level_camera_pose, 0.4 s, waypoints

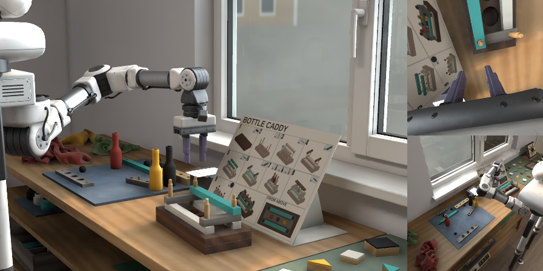R -26 373 1673, 0 100 -1, -87 0 -49, 37. Base. Camera 538, 0 18 98, 100 0 0
R494593668500600499413500451037 B500500500

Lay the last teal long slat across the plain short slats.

R480591703499600500414499450037
